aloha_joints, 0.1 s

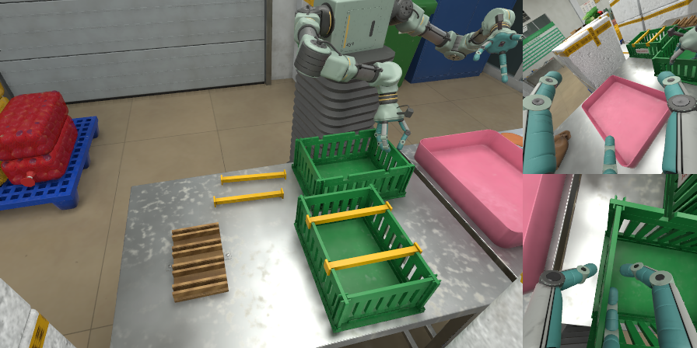R joints 92 30 -108 115 -155 93 5, 545 -128 126, 51 -7 -86, -44 -88 -19, 38, tips 0 -30 146, 23 12 146, -20 16 145. L joints 26 58 3 122 -114 68 -113, 521 285 358, 73 -62 -29, -64 -77 2, 142, tips 0 82 147, 71 -41 147, -71 -41 147. Torso joints 385. Base. Camera 1188 -857 776, -70 27 -67, 37 93 -1
[0.454, 1.007, 0.055, 2.134, -1.991, 1.191, -1.966, 1.00, 0.000, 0.082, 0.147, 0.071, -0.041, 0.147, -0.071, -0.041, 0.147, 1.610, 0.523, -1.893, 2.007, -2.708, 1.619, 0.093, 0.27, 0.000, -0.030, 0.146, 0.023, 0.012, 0.146, -0.020, 0.016, 0.145, 0.385, 0.000, 0.000, 0.000]

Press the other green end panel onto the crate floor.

[0.454, 1.006, 0.053, 2.133, -1.992, 1.191, -1.966, 1.00, 0.000, 0.082, 0.147, 0.071, -0.041, 0.147, -0.071, -0.041, 0.147, 1.684, 0.543, -1.872, 2.068, -2.656, 1.684, 0.089, 0.36, 0.000, -0.031, 0.146, 0.027, 0.015, 0.147, -0.032, 0.017, 0.147, 0.385, 0.000, 0.000, 0.000]
